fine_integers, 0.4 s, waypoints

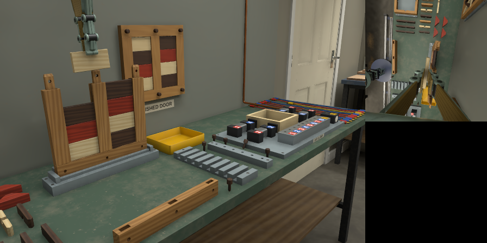R 902 396 385, -5 -3 -100, 100 -3 -5, 11. Base. Camera 87 803 412, 70 -65 -28, -69 -73 -3
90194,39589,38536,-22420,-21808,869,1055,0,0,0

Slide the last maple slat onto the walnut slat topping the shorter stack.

93261,43340,39638,-22352,-22044,17,0,-6,-5,0
